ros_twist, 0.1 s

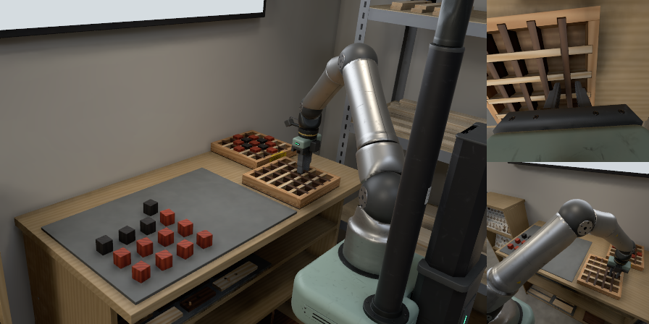R 504 -372 844, 0 0 -100, 2 -100 0, 28. Camera -338 930 1530, 60 -69 -40, -74 -67 6

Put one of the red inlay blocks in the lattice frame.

twist: {linear: {x: 0.017, y: 0.097, z: 0.146}, angular: {x: 0.00, y: 0.00, z: -0.05}}
gripper: {position: 0.030}
